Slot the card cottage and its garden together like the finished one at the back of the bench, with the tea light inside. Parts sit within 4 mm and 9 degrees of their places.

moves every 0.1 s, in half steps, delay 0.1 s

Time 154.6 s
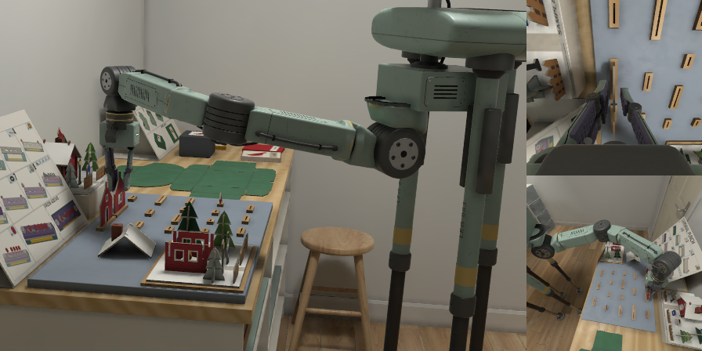C512 R417605681500600500600500493020e485553622

hold
hold
hold
R500500500500500500480
hold
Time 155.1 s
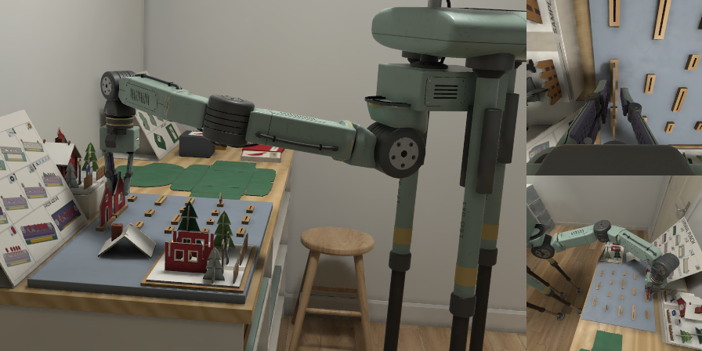C512 R417607681500600500600500494020e485554622

hold
hold
hold
hold
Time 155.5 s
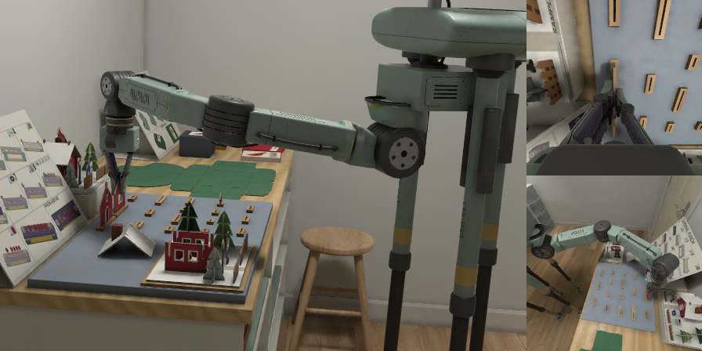C512 R417607681500600500600500494003e485554622

hold
hold
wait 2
R500482500
R503462494
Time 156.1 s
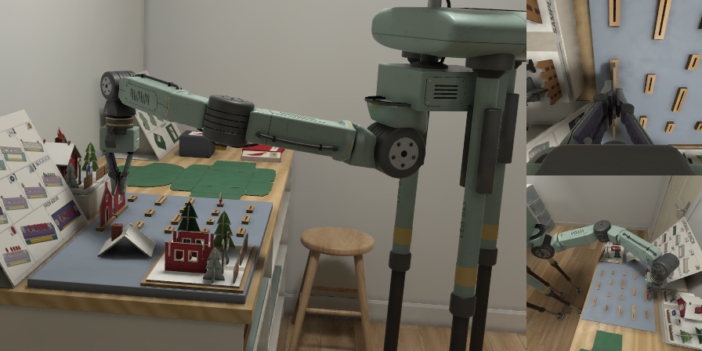C512 R417606681500600500600500494003e485554622

R517452466
R532456435
R543462410e538478404
R547470403e545478403
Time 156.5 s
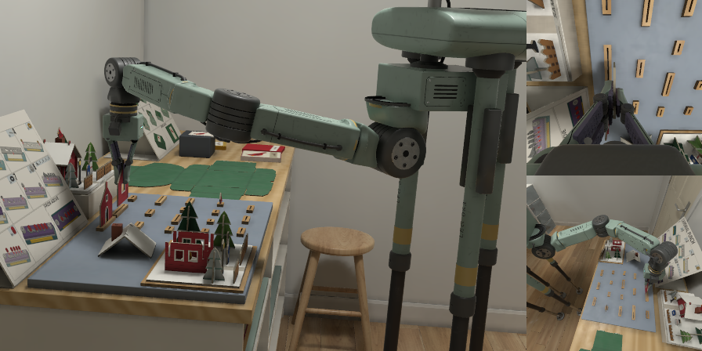C512 R421597672499600500600501494003e487550615

R549476401e550484406
R550480400e554490410
R550482397e560490413
R550484397e564492417
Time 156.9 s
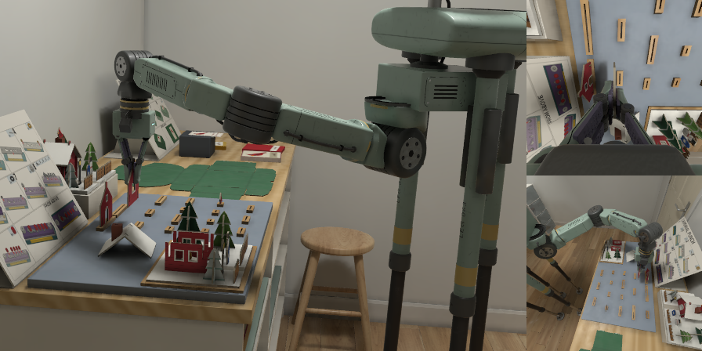C512 R432592651499600500600501494003e498546595

R549484399e566496424
R550484400e566502430
R550484397e571502433
R549486401e573500440
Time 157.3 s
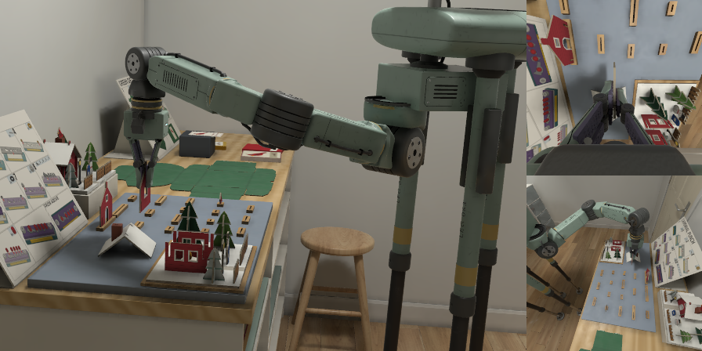C512 R442589630499600500600501494003e512546578

R549488401e577500444
R549488399e577502450
R549488399e581488457
R549490399501500499500e585476464
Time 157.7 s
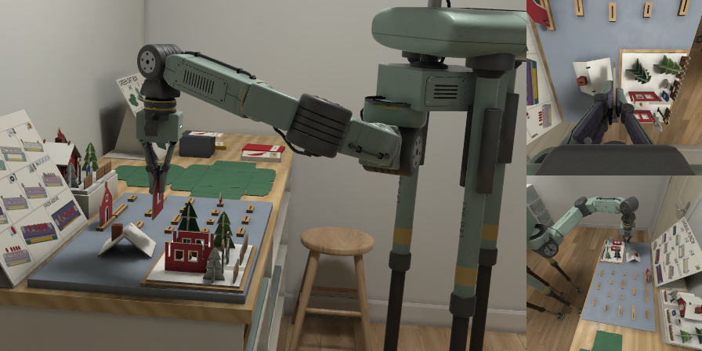C512 R453586609499600500600501494003e527546566

R547494403e582480470
R543500415
R527514445
R513526473
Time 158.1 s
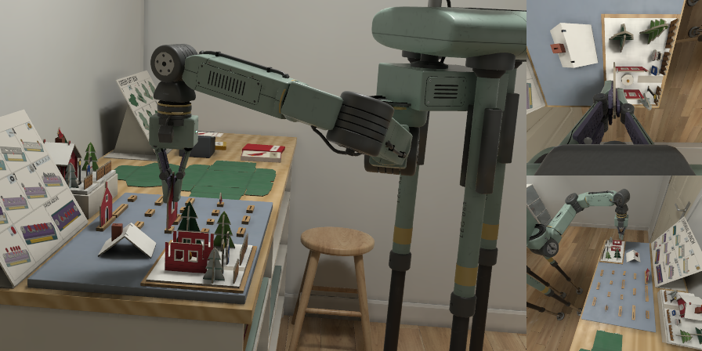C512 R462585589500600501600500494003e544543559

R501520493
R499508499
R500500500
hold
R500502500
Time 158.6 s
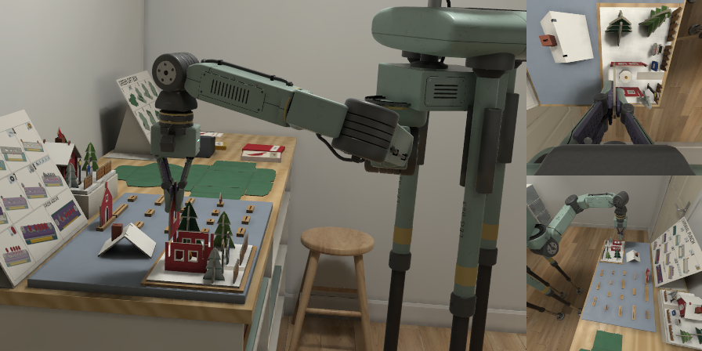C512 R463589588500600501600500494003e546546557

R500510500
R500520500499500501500
R500532500
R500542500e501516496
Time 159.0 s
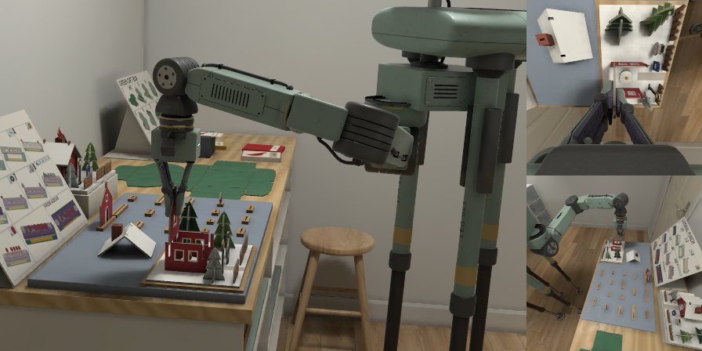C512 R463591588500600500600500494003e547547557

R499536499e503510497
R500524500
hold
hold
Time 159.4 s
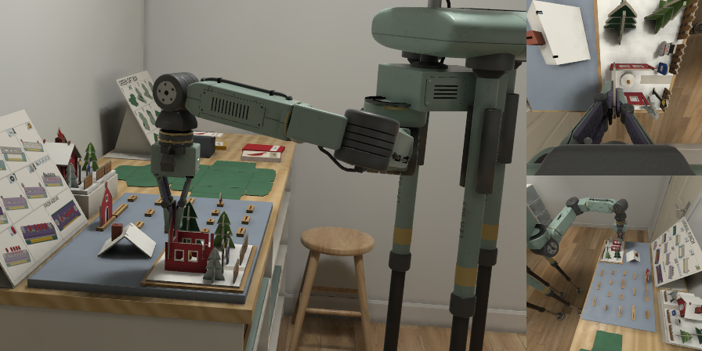C512 R463598588499600500600501494003e547550556

hold
R500500500
R500508500
R500528500
R499542499
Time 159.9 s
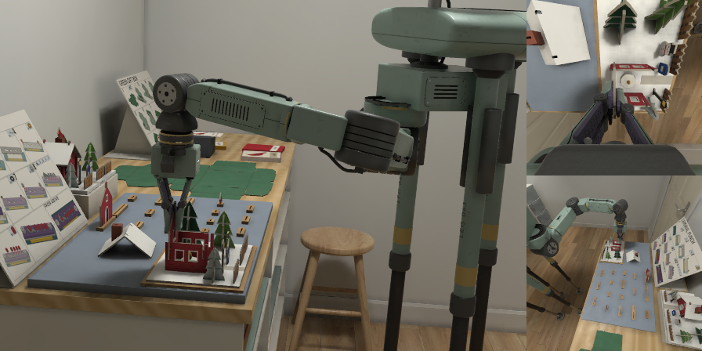C512 R463599588499600500600501494003e547550556

R499528499
R500510500
hold
hold
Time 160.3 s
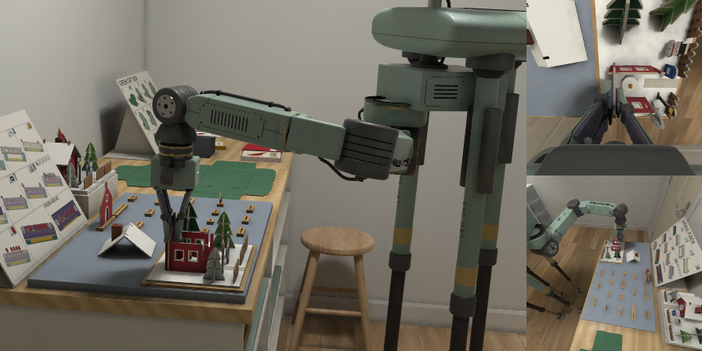C512 R463604587499600500600501494003e547553556

R500502500501500499510
R500502500501500499508
R500502500
hold
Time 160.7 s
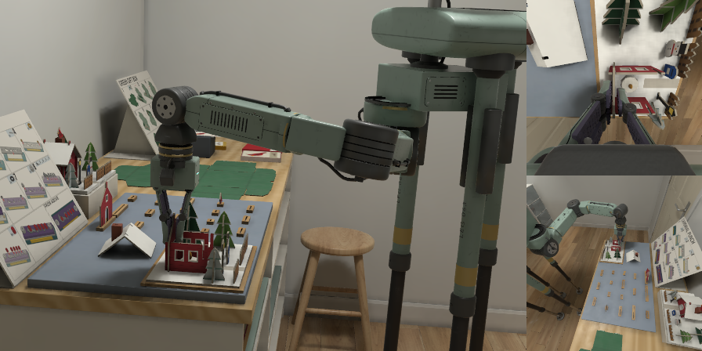C512 R463604587500600500600500494012e547553556

hold
hold
R500482500500500500506
R500458500
R500426500e497460508
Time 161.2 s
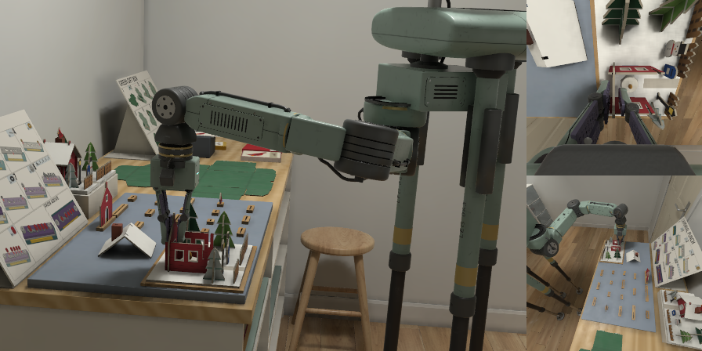C512 R463603587500600501600500494014e547553556

R499408501e494446514
R487404515
R474412537
R456444563e439464535
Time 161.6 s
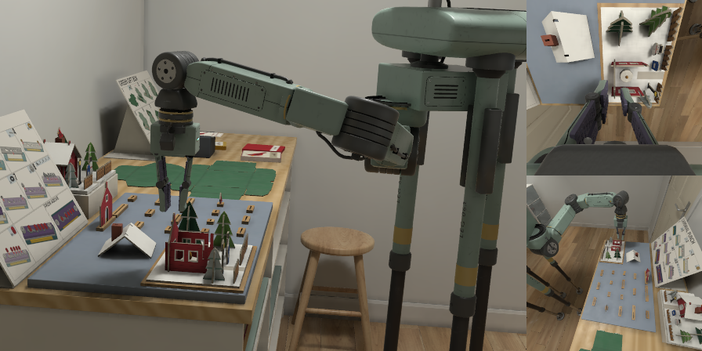C512 R462586588500600501600501494020e545544558

R440476582e423474542
R433496591e416486546
R431500596e415490553
R433500594e419494557
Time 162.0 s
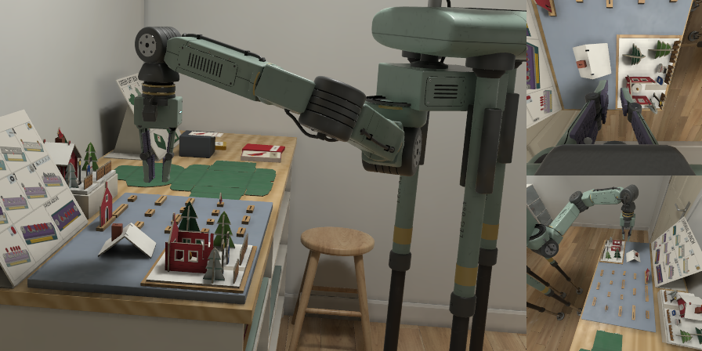C512 R451578604500600501600500493020e530538567

R433498591e420496562
R433498591e423496567
R433500594e423498576
R433500594e429500581
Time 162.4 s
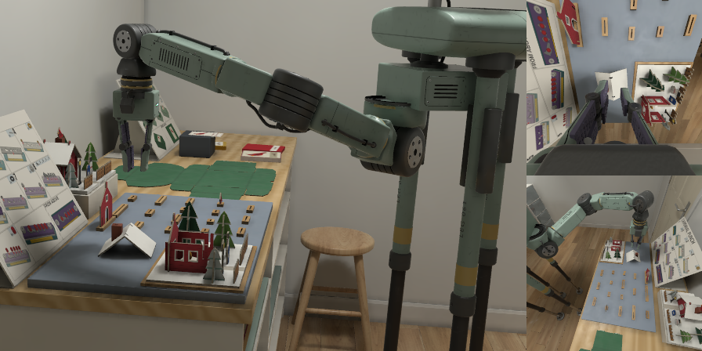C512 R436577624500600501600500494020e513537580

R433502594e431502587
R433510591e437508590
R439526583e446516584
R453560566e459532558
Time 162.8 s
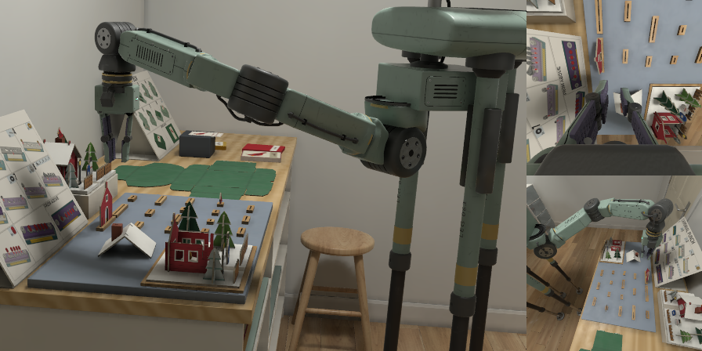C512 R423578643501600500600499494020e498537599

R470590541e474544522
R484606515e486552494
R493604504e493548484
R499582499
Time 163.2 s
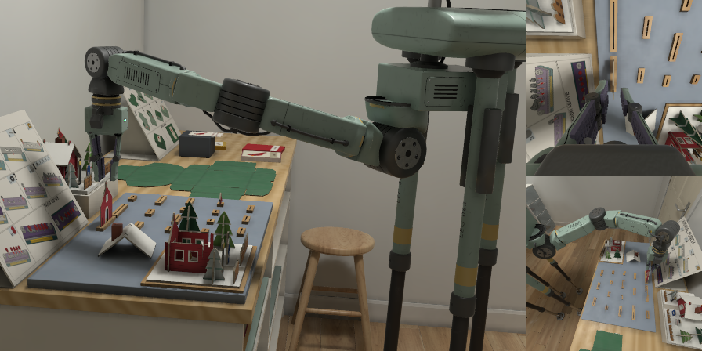C512 R415594653500600500600500494020e492546607

R500552500
R501524501
hold
hold
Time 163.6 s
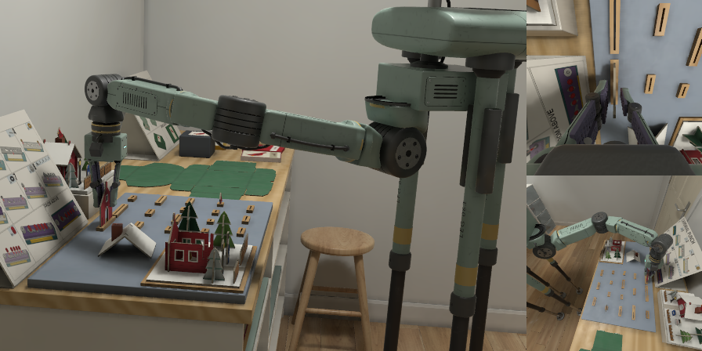C512 R415607654500600501600500494020e491552604

hold
R500500500500500500480
hold
hold
hold
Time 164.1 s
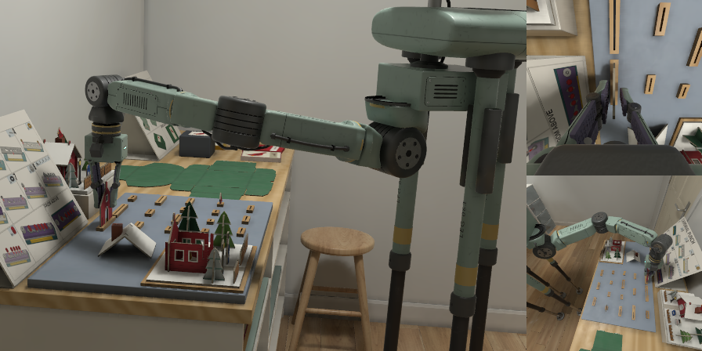C512 R415607653500600501600500494016e491552604

hold
hold
hold
hold
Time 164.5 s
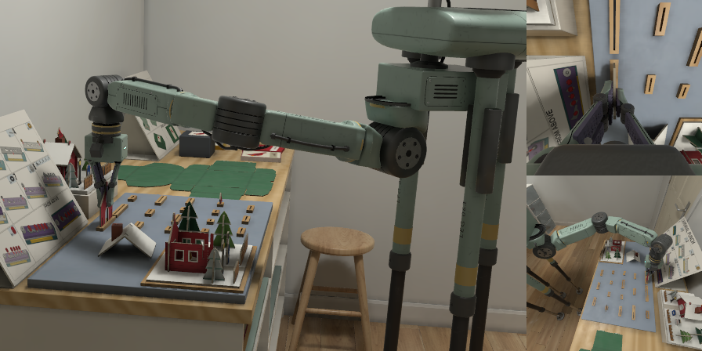C512 R415607653500600501600500494003e491552604

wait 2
R499482499
R503464494
R523448478
R544442454e536464448
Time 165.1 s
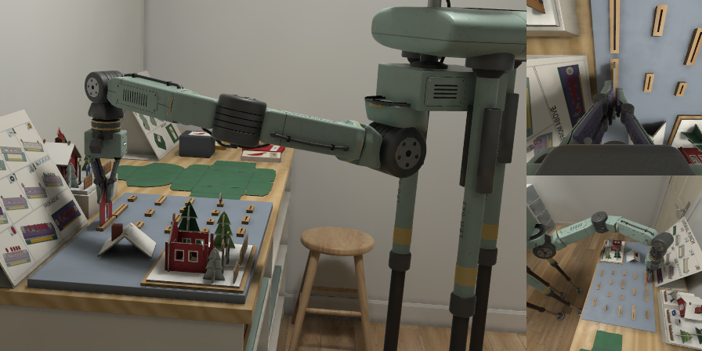C512 R415603653500600501600500494003e491550604

R560444435e551460430
R568450427
R573458426
R571460424e566480430
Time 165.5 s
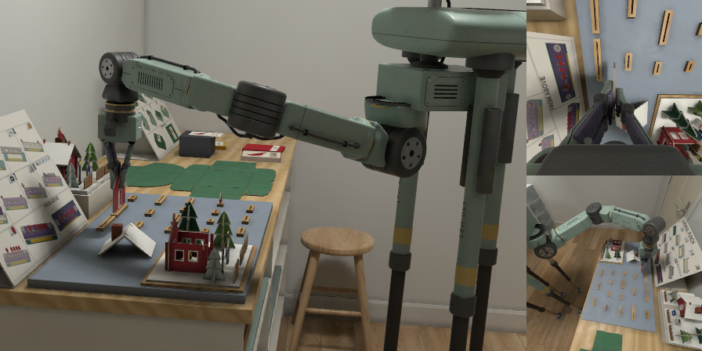C512 R427592641499600500600501494003e501543590

R573462423e573476434
R576462423e575482437
R573464426e577484444
R573466423e578486448
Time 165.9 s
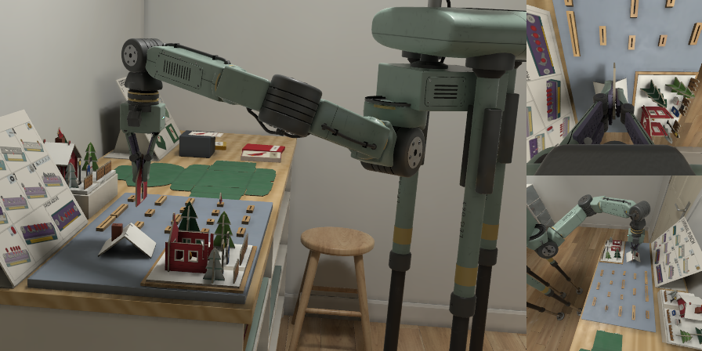C512 R442584625499600501600501494003e517539576

R574468421e584488451
R574470421
R576476420
R576484420e588506461
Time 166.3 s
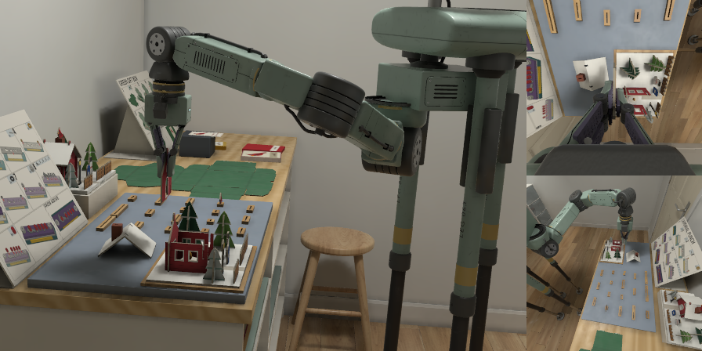C512 R457577609499600501600501494003e534537565

R576498420e589510465
R573512426e588520470
R558540440e572534474
R541562456e561524482
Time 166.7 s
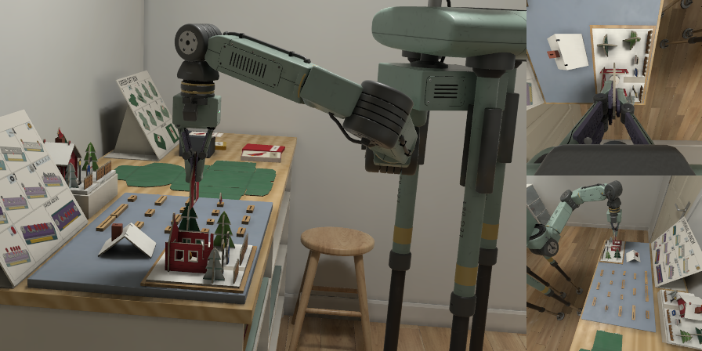C512 R473576593499600501600501494003e553540557

R521564476e541502493
R509548492e521494499
R500524500e507500499
hold
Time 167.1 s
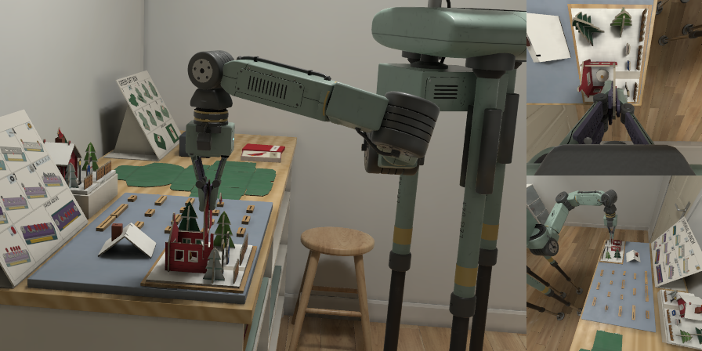C512 R479588587500600501600500494003e562542555

hold
hold
hold
R500510500
R499522499
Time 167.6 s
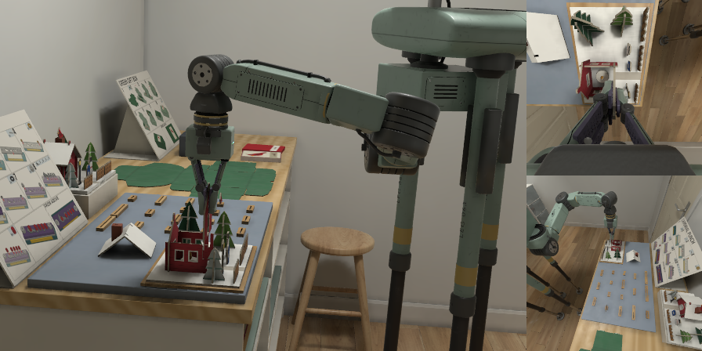C512 R479589587500600501600500494003e563542555

R499536499
R500542500
R500534500
R500522500
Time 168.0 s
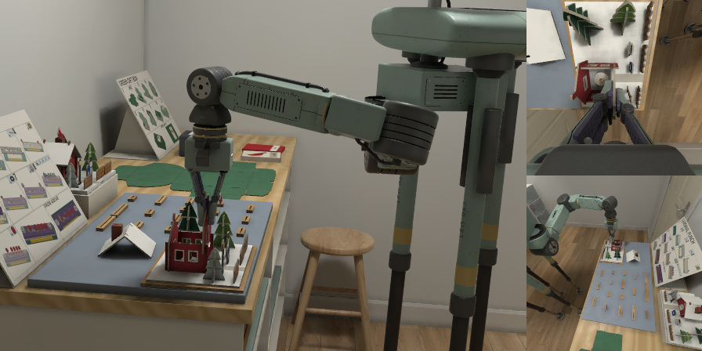C512 R479595586500600501600500494003e562546554

R500510500
hold
R500500500
hold
R500504500e506494500
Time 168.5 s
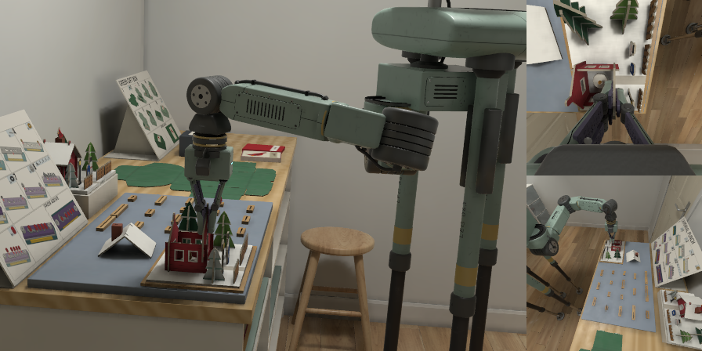C512 R479598587500600501600500494003e562548554

R500524500
R501540499
R501532501
R500512500
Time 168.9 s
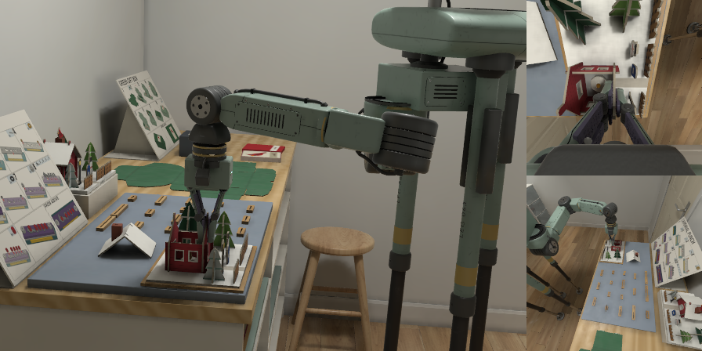C512 R479604586500600501600500494003e563549553

hold
hold
R500500500500500500510
R500500500500500500508
